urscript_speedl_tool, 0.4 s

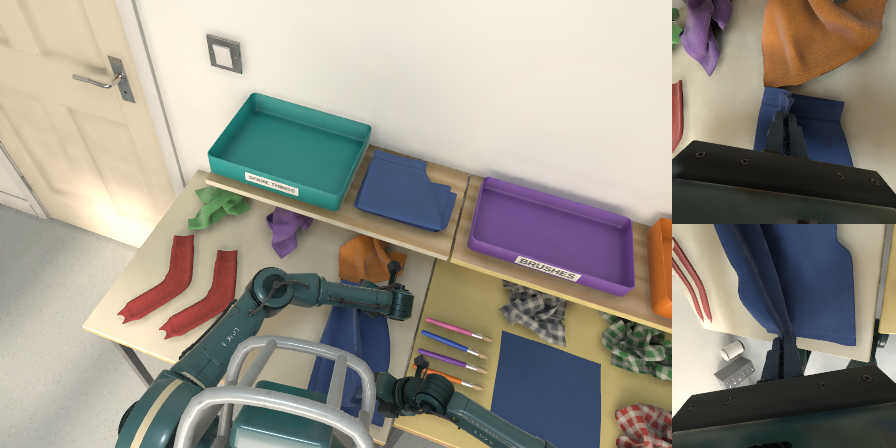R 136 1084 340, -58 78 23, 75 62 -24, 3. L 144 1110 606, -29 80 53, 83 49 -28, 5. Base. Camera 1167, 5 80 60, 100 -7 0

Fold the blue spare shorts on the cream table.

speedl(in_tool([-0.003, 0.081, 0.047, 0.15, -0.03, 0.01]), a=5) # right
rq_move(255) # right
speedl(in_tool([-0.010, 0.037, 0.025, 0.13, 0.02, 0.06]), a=5) # left
rq_move(246) # left
set_base([0.000, 0.000, 0.000])
